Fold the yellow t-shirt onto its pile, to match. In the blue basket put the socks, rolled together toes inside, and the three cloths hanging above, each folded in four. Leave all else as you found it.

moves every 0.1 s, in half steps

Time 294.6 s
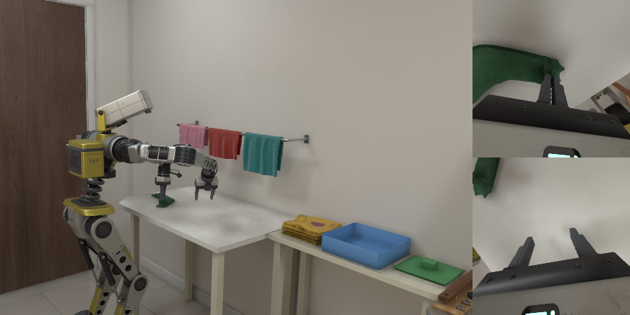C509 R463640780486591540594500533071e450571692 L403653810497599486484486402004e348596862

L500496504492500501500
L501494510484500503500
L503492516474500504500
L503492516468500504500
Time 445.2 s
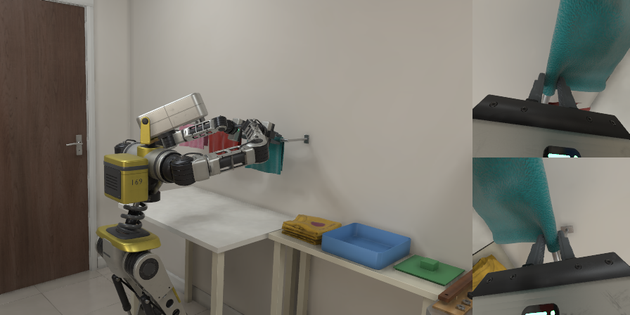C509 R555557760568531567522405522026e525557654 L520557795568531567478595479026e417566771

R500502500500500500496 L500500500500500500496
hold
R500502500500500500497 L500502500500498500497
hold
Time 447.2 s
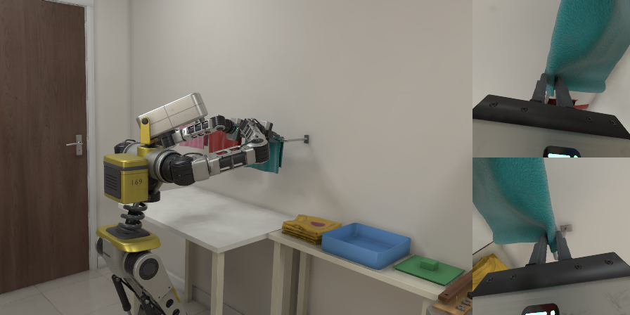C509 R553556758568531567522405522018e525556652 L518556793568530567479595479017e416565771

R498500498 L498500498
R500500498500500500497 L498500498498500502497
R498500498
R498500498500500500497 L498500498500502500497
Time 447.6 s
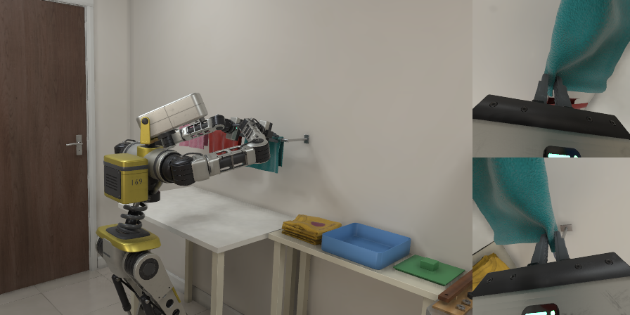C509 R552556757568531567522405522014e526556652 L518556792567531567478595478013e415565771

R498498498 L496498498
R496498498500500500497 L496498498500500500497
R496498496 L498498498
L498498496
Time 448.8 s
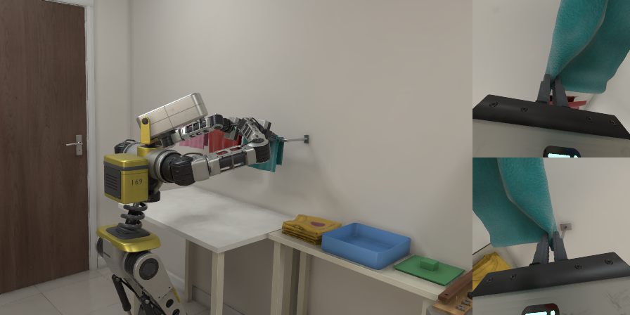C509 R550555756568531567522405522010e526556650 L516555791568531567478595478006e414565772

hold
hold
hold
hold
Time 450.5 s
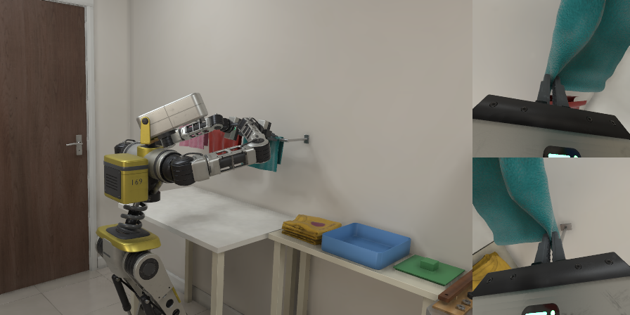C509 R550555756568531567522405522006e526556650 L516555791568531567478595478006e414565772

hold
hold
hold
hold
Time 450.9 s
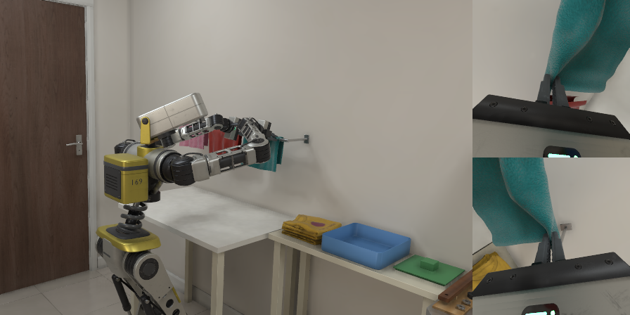C509 R550555756568531567522405522005e526556650 L516555791568531567478595478006e414565772

hold
hold
hold
R498498498 L500498498
R498496498 L498496498
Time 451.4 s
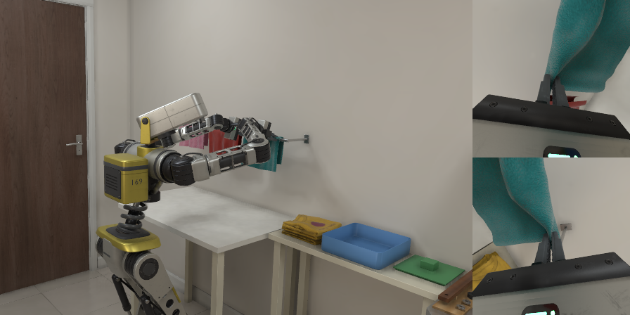C509 R550555756568531567522405522005e526556650 L516555791568531567478595478006e414565772

R498496498
R498496498 L496496498
R492488493496500504500e496482498 L492488493498500502500
R487476485494500506500 L487476487494500506500
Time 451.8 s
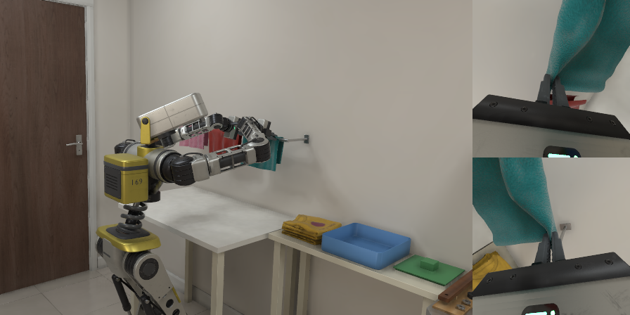C509 R550554755567532567523405523005e526554650 L515554790567532567477595478006e414564772

R478460476491500509500 L478460478491500509500
R470450470489500513500 L468450472489500511500
R464444465487500513500 L464444467487500513500
R463442463487500511500 L462444465487500513500
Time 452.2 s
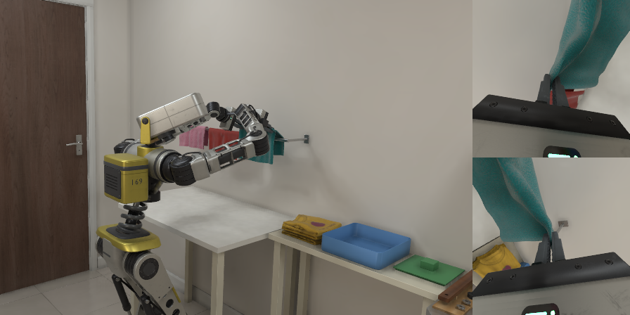C509 R544544749564542564530409530005e524547648 L509544784565542564470591470006e414556770

R465438463487500511500 L463440463489500511500
R465438463489500511500 L463438463491500511500
R461448461489502511500 L461448463489500511500e497452482
R457464457489500511500 L457464461489500511500
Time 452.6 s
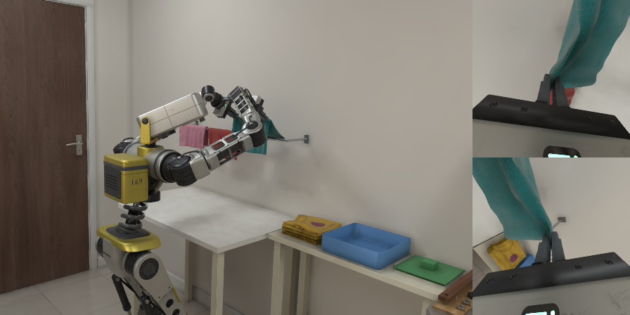C509 R536531741561552560537415537005e520539648 L501532776561552560463585463006e414546767

R447486452485496513500e491476481 L447484456489496511500
R441506452485492515500e498484478 L441502452487492511500e482474495
R456522471487488513500 L445512458487490511500e476472496
R474534494489486511500 L452522470489488511500e474476498
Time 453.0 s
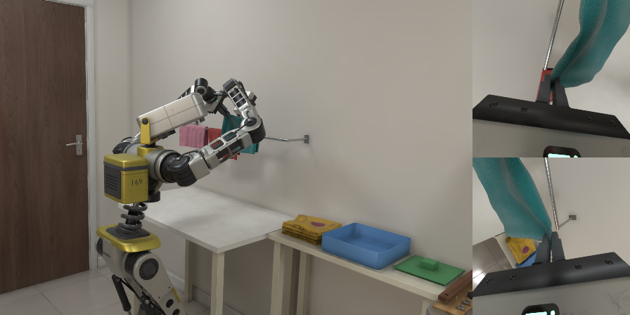C509 R525531732553563558542422547005e519536644 L489530767554562557458579455006e411540765

R487556513489486509500 L463538483491486509500e472482504
R491570519492486505500 L469554492494486506500e465488509
R488582523494484504500 L470568496494486504500e459490511
R488588523494484506500 L472580500494486506500e455490509
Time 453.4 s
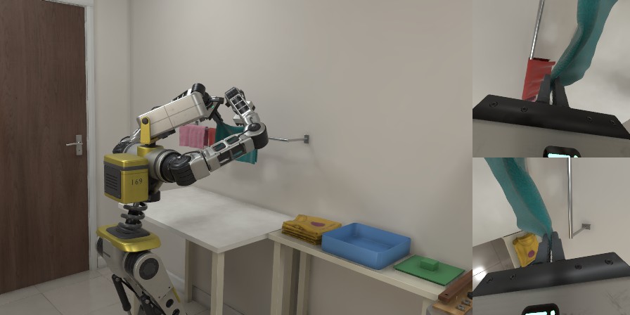C509 R522545735543568559540427556005e523542644 L482541764545567559460574446006e403537767

R488588525494486506500 L476586504494486506500e459492507
R488584525494486506500 L477590506492486505500e473506510
R490578527494486504500 L479586508492486503500
R490574527494486502500 L481578513494486504500
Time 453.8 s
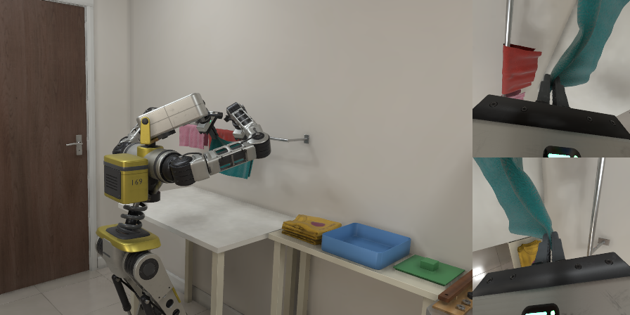C509 R520563741535573559536431563005e526551646 L477560765537571560464570439006e397539769

R490570529494486502500 L483574515494486504500
R490570529494486504500 L483572515494486504500
R492570531494488504500 L483572515494486504500
R492568533496488502500 L483572515494486504500
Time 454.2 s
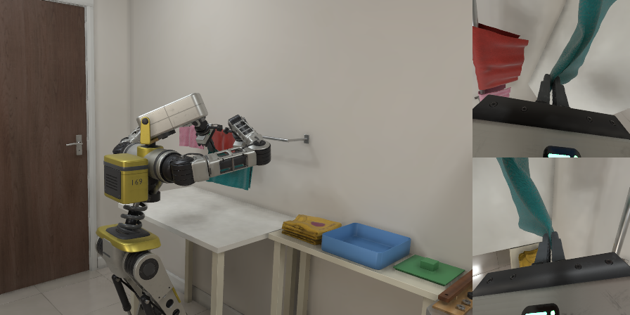C509 R518578747527576559531435569005e527559650 L473576768529574560469567432006e397546773

R491566535496486502500 L483574515492486503500e493526512
R491568535494486502500 L483572515494486502500
R493566538494486502500e492526527 L483572517494486502500
R493566540494488502500e490524527 L481572517494486504500
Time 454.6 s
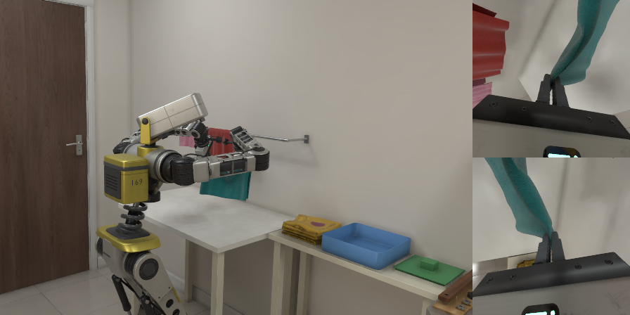C509 R516593755521578559525438574005e526565656 L469591772521578559475563426006e395552775

R493560538496488502500 L483566517494488504500
R493554534496488502500 L485558515494490502500
R496540526496492502500 L487548511496492502500
R497530520496494502500 L489536507498494502500
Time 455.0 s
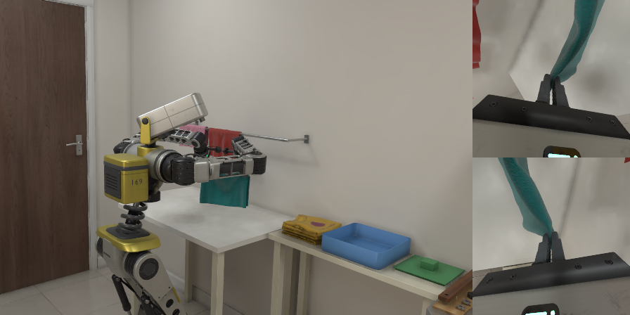C509 R515604762515581557520441578005e523570661 L466604775515580558480559422006e394558777

R497516510 L496518504498496500500
R500506504 L498506502
hold
hold
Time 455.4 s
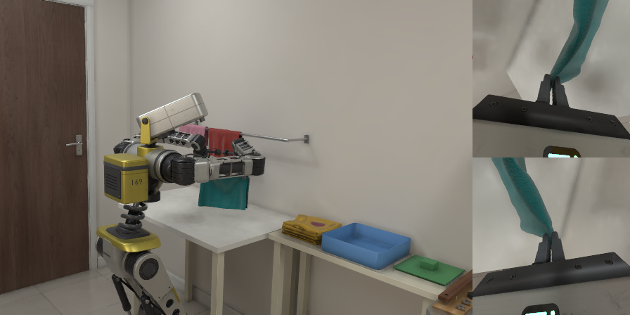C509 R514607764514581557519442579005e522572663 L465607776514581557481559421006e394559777

hold
hold
hold
hold
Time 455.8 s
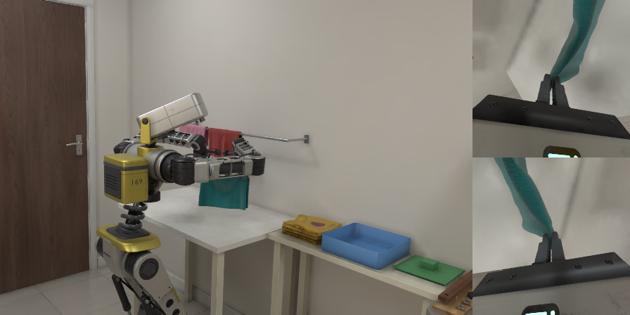C509 R514607764514581557519442579005e522572663 L465607776514581557481559421006e394559777

hold
hold
hold
hold
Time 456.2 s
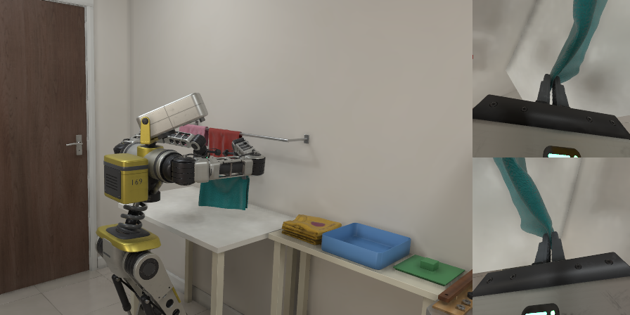C509 R514606764514581557519442579005e522572663 L465607776514581557481559421006e394559777

hold
hold
hold
hold
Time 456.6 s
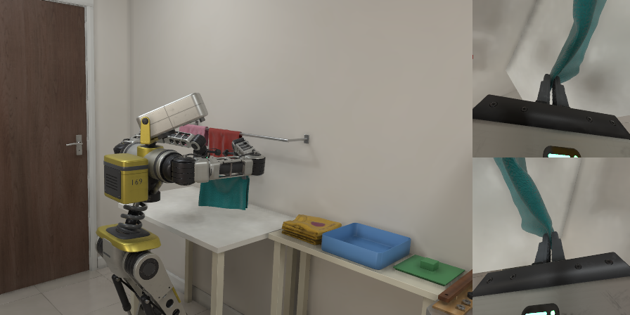C509 R514606764514581557519442579005e522572663 L465607776514581557481559421006e394559777

hold
hold
R501512492500498500500 L498512494
R499524486 L495524486
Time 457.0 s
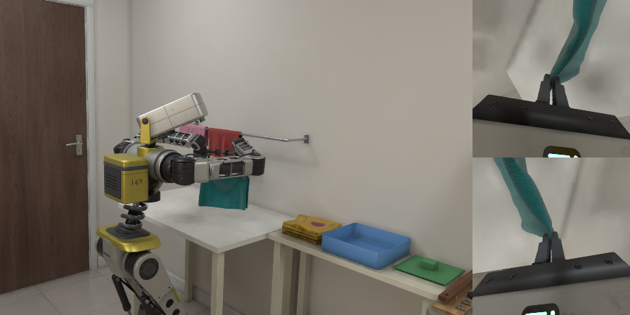C509 R514607763514581557519441579005e523572662 L465607775514581557481559421006e394559777

R498538478 L492536477
R496546472 L490544471
R495548466500498498500 L490548469500498502500
R493546463 L490546467
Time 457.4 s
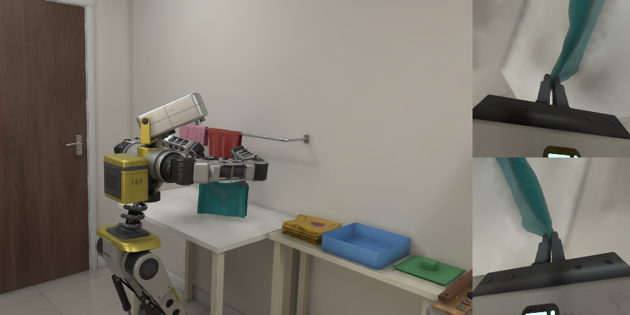C509 R514616758514581557518441579005e525577657 L463616770513581557481559421006e396563778

R493544463 L491544463e518514499
R493544463 L489544461e520514497
R491544461e510516469 L491542461
R491542461e511514465 L491542461500500500500
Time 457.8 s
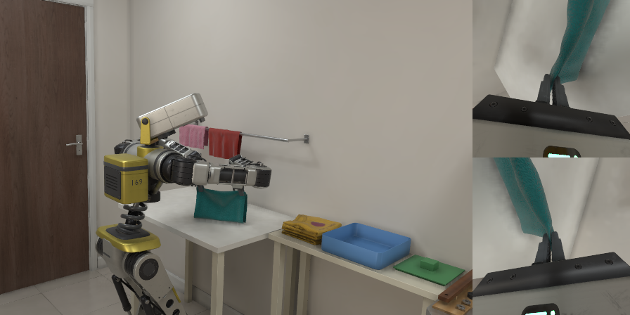C509 R512626750514581558518441579005e528581650 L461626762513581557482559421006e401567777

R491542459e508518467 L491542459
R489542459e506522468 L489542459
R489540459e506516468 L489540459
R489540459498500500500 L489540459
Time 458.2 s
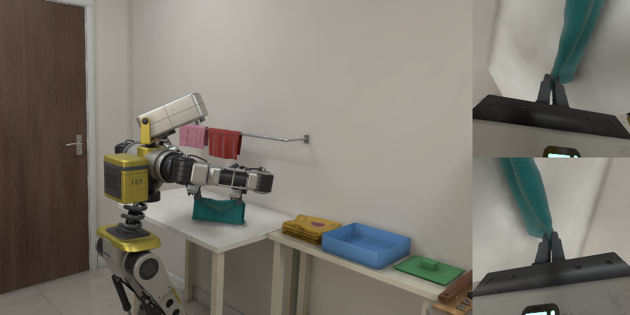C509 R510634741514581557518441579005e530585643 L459635753513581557481559421006e407573775

R491540457 L491540457498500500500
R491540457498500502500 L491538457
R489538457496500502500 L489538457496500502500e538510481
R489538455 L487538455e540502481
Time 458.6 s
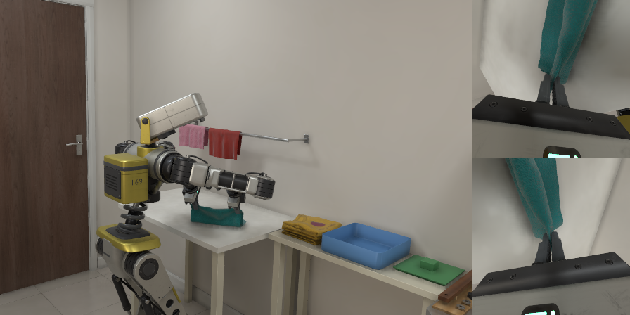C509 R508643732513582556519442579005e530589636 L457643744513582556481558420006e414578772

R491538455 L489536457
R489538455496498500500 L489538455496500502500
R487540455494498502500 L489540455494500502500
R489538457494500502500 L489538455494500502500
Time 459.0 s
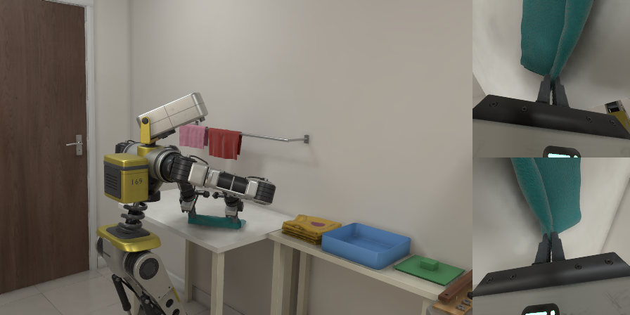C509 R506651722513583554518444581005e530592629 L455651734512583554481555419006e421583768

R491536459492500501500 L489534459492500501500
R491532461492500501500 L491530463492500501500
R492524469492500501500 L492526469494500502500
R496518478494500502500 L496520478496500502500
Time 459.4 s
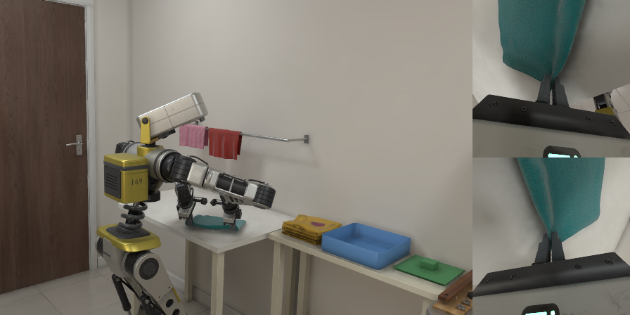C509 R504658714512586550519449584005e530594624 L453658726511586550480551416006e425590764

R497512488 L497510488
L498504496498500500500
hold
hold
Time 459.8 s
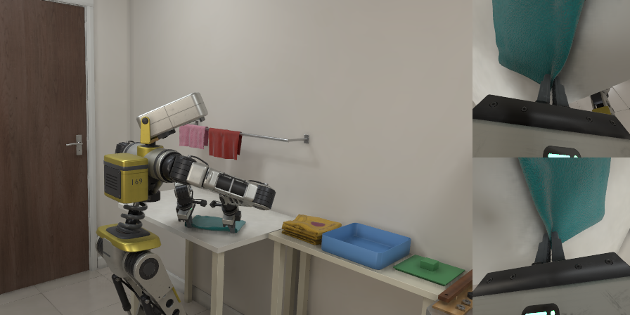C509 R503659713512586549519450584005e530595624 L452659725511586549480550416006e425591763

R498496498500500500511 L500496498500502500510
R496494496500502500521 L498494496498502500520
R498492494 L498492494
R497494492498500502504 L497494492500500500504
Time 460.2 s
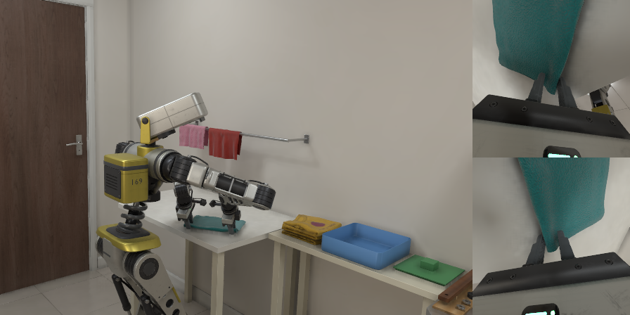C509 R503658712512586549520450584026e530595623 L452658724512587548479549416026e425591764

R497492488 L497492486e517492491
R497490484500500500500 L497490484e523482488
R495484482498500500500 L497484482498500500500e523472490
R495476484496500500504 L495476484496500502504e519464493
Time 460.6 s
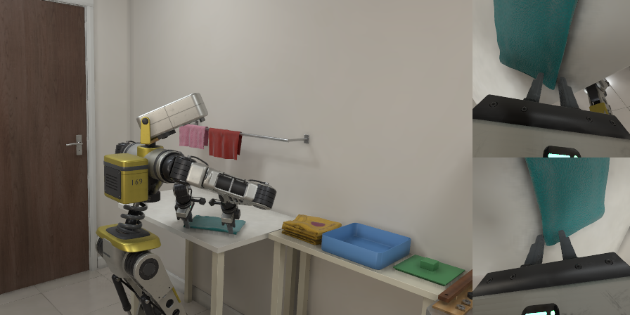C509 R502656709512587548520451585030e530593620 L452656721512587548480549416030e429587761

R497466488492500501500 L495466488492500503500e504466504
R498460494490500503500 L498460494490500503500e489470515
R498472498 L500474498492500501500e489482511
R500492500496500502500
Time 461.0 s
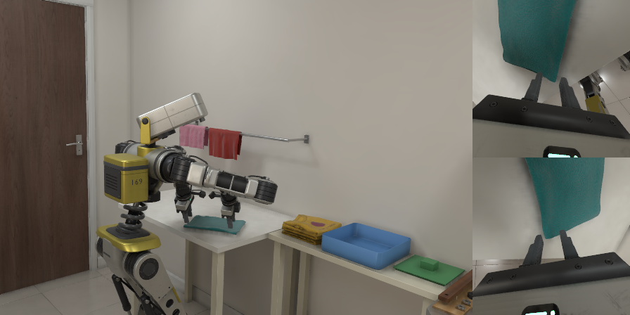C509 R502649707510590543521456587034e531589621 L451649719510590543479544413034e428581763

L500500498
hold
hold
L500500500
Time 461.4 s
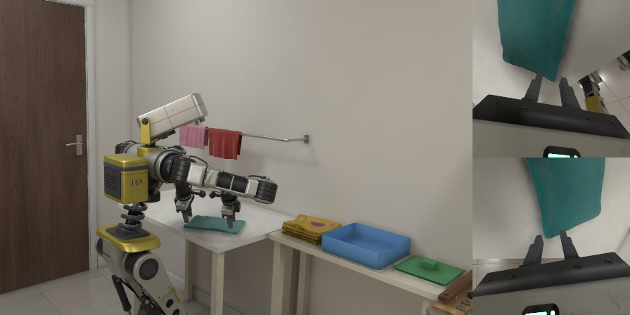C509 R502649707510590542521456588034e531589621 L451649719510590543479544413034e428581763

R498496500498504500500 L503496508498504502500
R496488502496510502500 L508488523494510502500
R494480504492520503503 L513480541490518503500
R494474506488528505500 L518474553488526505500
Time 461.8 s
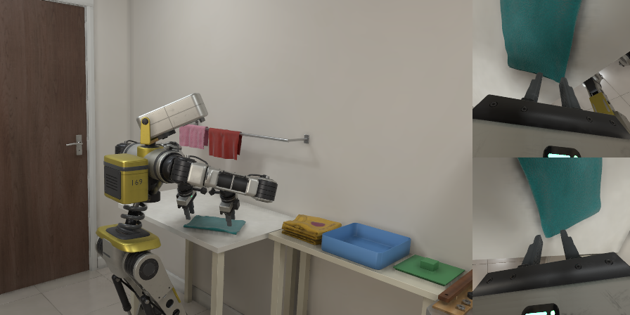C509 R501646707513592537531461587037e531588624 L453646725512592537469539413034e422578768

R491472507486532505500 L522474558485532507503
R489476507483534507500 L524478556485534507500
R487484509485534507500 L528482550485534507500
R487490509489534507500e495490546 L531488542489536507500
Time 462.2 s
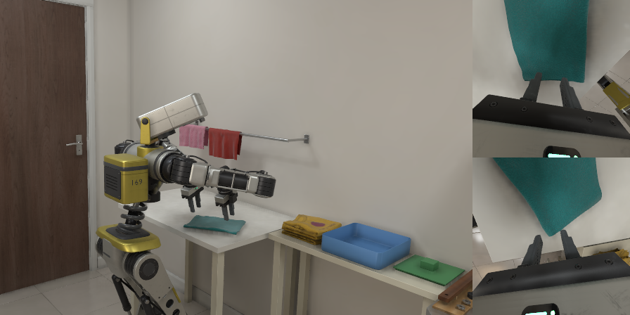C509 R498641709515596524554472580037e531587635 L458641736515596523447527420037e406571776

R485494509491536507500e493496542 L533494539491536507500
R483496509493536508500e491504537 L533496539493536508500
R477498508493536510503e489506537 L533496539493538508500
R477498508493536508500 L534498535493538508500
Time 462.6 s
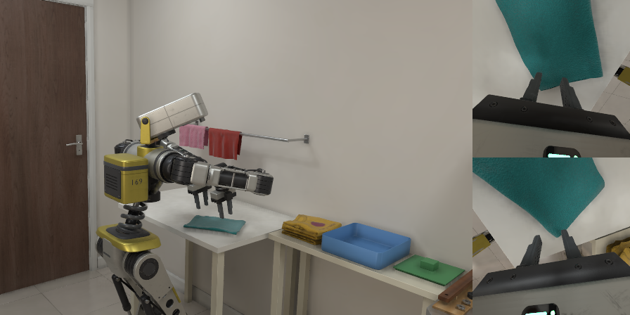C509 R494641711515598514575480563040e529587644 L466641744514598514426520436037e401569777

R475498508493536508500 L532498532493536508500
R475498508495536508500 L530498530495536508500
R475498510495536508500 L528498528496538506503
R475500510493536508500 L524500526493538508500
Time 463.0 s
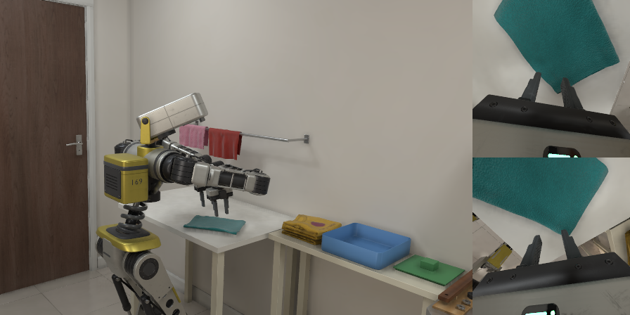C509 R489640713512599507590486542040e526588651 L472640751511599506410513458040e402569777

R475502512495536510500 L524502524495536508500e516500495
R479504514497536508500 L525504520498536506500e521498494
R479506514500536506500 L525506516500538506500
R477510514500536506500 L525510512500538506500
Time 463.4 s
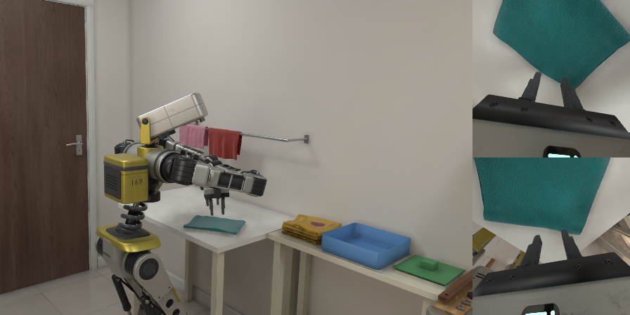C509 R484641716508600502598492516040e523591656 L477641755507600501402507484040e406569776

R479514514499536508500 L527514508502536506500
R479518516499536508500 L528518504502536506500
R479520516502536506500 L528520500500536506500
R481520515502532506500 L526520500500532506500
